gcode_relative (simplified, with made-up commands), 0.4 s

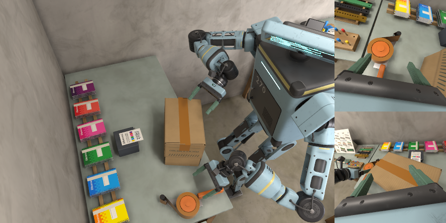R 412 -15 320, 75 42 -50, 49 -87 0, 100. L 474 284 126, 69 8 -72, 11 -99 -1, 100. Base. Camera 747 653 1211, -16 -59 -79, -97 23 3

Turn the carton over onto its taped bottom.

T1 G91 G1 X-0.1 Y0.3 Z0.2
M100 (base) 79.3 -49.9 4.2
